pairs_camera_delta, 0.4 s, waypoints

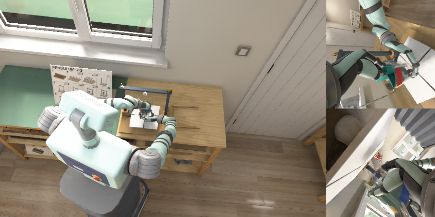R -125 25 1597, -53 -65 54, -85 41 -33, 63, tips 11 1 105, 20 75 106, 5 77 105. L -118 -10 1512, -10 3 99, -99 -7 -10, 0, tips 12 -33 104, 23 -41 105, 4 -43 106. Base. Camera 1486, 7 -53 -84

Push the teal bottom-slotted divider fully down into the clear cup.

R: position x=+0 y=+0 z=+0 rotation rx=-0.1 ry=+0.0 rz=+0.0 grip=-15 thumb thumb_x=+3 thumb_y=+28 thumb_z=-1 index index_x=-1 index_y=-14 index_z=+0 middle middle_x=+0 middle_y=-16 middle_z=-2 | L: position x=-1 y=+0 z=-1 rotation rx=+0.0 ry=-0.1 rz=+0.1 grip=+3 thumb thumb_x=+0 thumb_y=+3 thumb_z=+0 index index_x=+0 index_y=-4 index_z=+2 middle middle_x=+1 middle_y=-3 middle_z=+0 | base forward=+0 left=+0 turn_left=+0.0
